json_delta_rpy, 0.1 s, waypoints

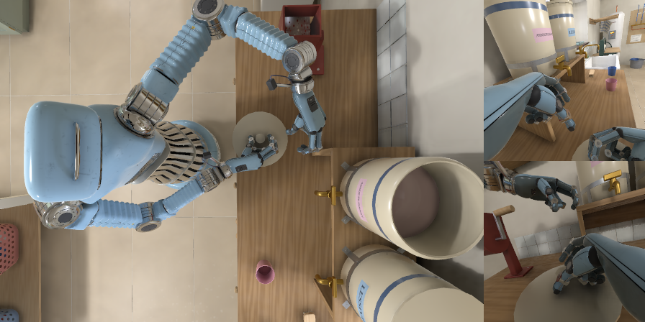R 319 364 105, -43 71 -55, 72 64 26, 56, tips 16 53 128, 26 125 127, 6 126 127, -9 62 67, -21 62 59. L 404 429 257, -2 -50 -86, -99 14 -6, 48, tips 16 -57 128, 25 -121 128, 7 -121 127, -9 -63 71, -21 -61 63. Camera 347 273 1072, -2 -1 -100, 71 70 -2

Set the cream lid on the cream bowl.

{"right": {"position": {"x": 27.0, "y": -33.2, "z": 54.4}, "grip": 0.51, "thumb": {"thumb_x": 0.1, "thumb_y": 0.2, "thumb_z": 0.1}, "middle": {"middle_x": 0.0, "middle_y": 0.2, "middle_z": 0.1}, "ring": {"ring_x": 0.0, "ring_y": 0.0, "ring_z": 2.9}, "little": {"little_x": 1.6, "little_y": -0.5, "little_z": 3.1}}, "left": {"position": {"x": 0.6, "y": -0.4, "z": -0.2}, "thumb": {"thumb_x": 0.2, "thumb_y": -0.7, "thumb_z": 0.4}, "index": {"index_x": 0.0, "index_y": -0.6, "index_z": 0.1}, "middle": {"middle_x": 0.0, "middle_y": -0.2, "middle_z": 0.0}, "ring": {"ring_x": -0.7, "ring_y": 0.2, "ring_z": 0.2}, "little": {"little_x": -0.1, "little_y": 0.0, "little_z": -0.8}}}
